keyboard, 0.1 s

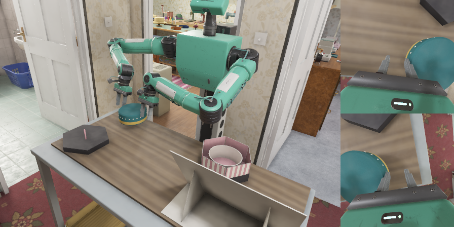R -273 646 1286, -16 97 -20, -76 0 65, 41. L -112 643 1148, -16 96 -21, -75 1 66, 42. Base. Camera 753, 2 48 88, 100 -4 0

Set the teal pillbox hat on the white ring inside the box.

R> d14 r8 s17 L> d13 r9 s17
